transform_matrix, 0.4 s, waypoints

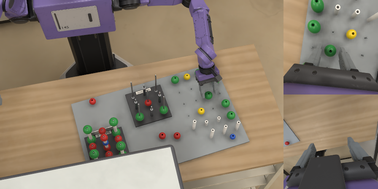R 528 -364 1089, 0 0 -100, 0 -100 0, 94. L 490 544 851, 41 7 -91, 17 -99 0, 49. Base. Camera 1349 202 2542, -47 2 -88, 13 99 -4
right matrix: 1.000 0.000 0.000 0.528 0.000 -1.000 0.000 -0.364 0.000 0.000 -1.000 1.089; gripper: 0.094
left matrix: 0.894 0.171 0.413 0.490 0.155 -0.985 0.073 0.544 0.420 -0.002 -0.908 0.851; gripper: 0.049
base: 0.000 0.000 0.000

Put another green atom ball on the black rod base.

right matrix: 1.000 0.000 0.000 0.528 0.000 -1.000 0.000 -0.363 0.000 0.000 -1.000 1.089
left matrix: 0.893 0.168 0.417 0.490 0.151 -0.986 0.073 0.544 0.423 -0.002 -0.906 0.828
